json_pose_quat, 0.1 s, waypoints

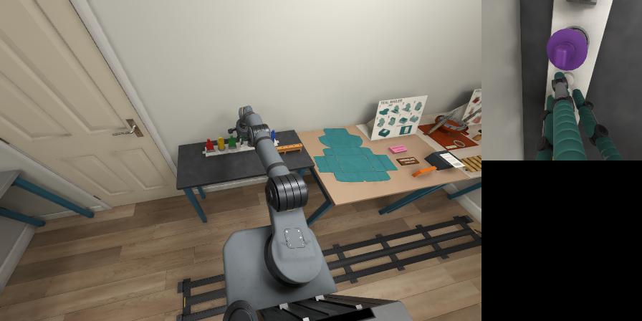R 818 18 73, 29 3 -96, -59 -78 -20, 33. Base. Head -9 52. Camera 14 157 888, 61 -10 -79, -16 -99 0
{"arm": {"position": [0.818, 0.018, 0.073], "rotation": [0.062, -0.935, 0.324, -0.131], "gripper": 0.033}, "base": [0.000, 0.000, 0.000], "head": [-0.163, 0.909]}

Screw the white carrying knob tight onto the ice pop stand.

{"arm": {"position": [0.821, 0.018, 0.074], "rotation": [0.108, -0.776, 0.613, -0.106], "gripper": 0.031}, "head": [-0.173, 0.902]}
